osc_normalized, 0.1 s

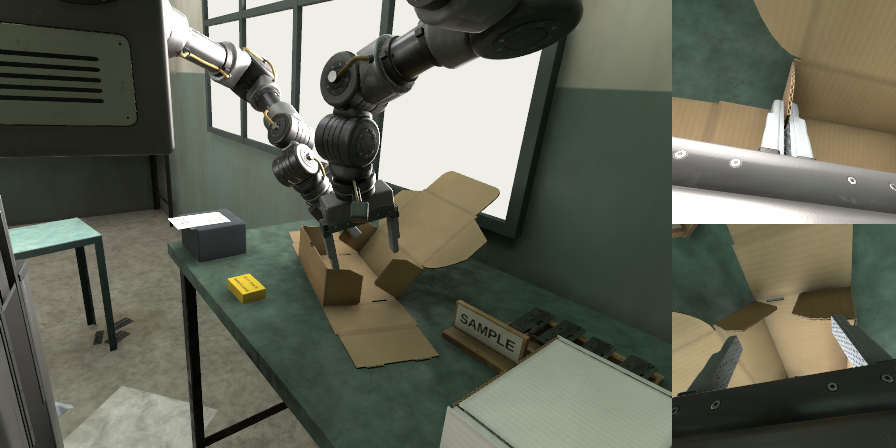R 439 -32 102, 29 9 -95, -94 21 -27, 99. L 536 174 60, 67 -14 -73, -20 -98 1, 3. Base. Camera 95 -570 372, 44 84 -33, 89 -45 6

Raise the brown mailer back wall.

[0.003, 0.000, -0.008, 0.006, 0.043, -0.001, -0.81, -0.019, 0.009, -0.023, 0.014, 0.045, -0.005, 1.00, 0.000, 0.000, 0.000]
